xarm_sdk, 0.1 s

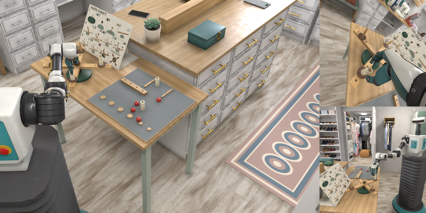R 703 -99 954, 0 0 -100, 96 26 0, 42, tips 15 19 125, 24 75 125, 6 76 126, -10 40 65, -22 38 58. Base. Camera -822 -507 2088, 73 -5 -69, -5 -100 2
arm.set_servo_cartesian([702.6, -99.2, 953.6, 180.0, 0.1, 105.3])
arm.set_gripper_position(372)
arm.move_thumb(14.8, 18.6, 124.5)
arm.move_index(23.9, 75.3, 125.3)
arm.move_middle(6.2, 75.9, 125.6)
arm.move_ring(-9.8, 40.5, 64.5)
arm.move_little(-21.5, 38.4, 58.0)
base.move(0.0, 0.0, 0.0)

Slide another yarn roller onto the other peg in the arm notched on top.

arm.set_servo_cartesian([693.4, -117.9, 988.8, 180.0, 0.0, 102.3])
arm.set_gripper_position(377)
arm.move_thumb(14.9, 18.1, 124.5)
arm.move_index(23.9, 75.5, 125.3)
arm.move_middle(6.2, 76.2, 125.6)
arm.move_ring(-9.9, 40.4, 64.8)
arm.move_little(-21.3, 38.2, 58.5)
base.move(0.1, 0.0, 0.0)
